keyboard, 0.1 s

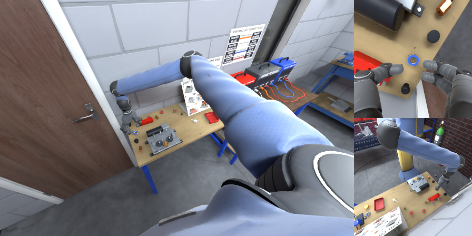R -327 760 614, 0 100 0, -63 0 -77, 40, tips 0 -32 159, 15 31 160, -15 31 160. Base. Camera 814, 0 72 69, 100 0 0

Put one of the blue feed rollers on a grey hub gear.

> f4 x1
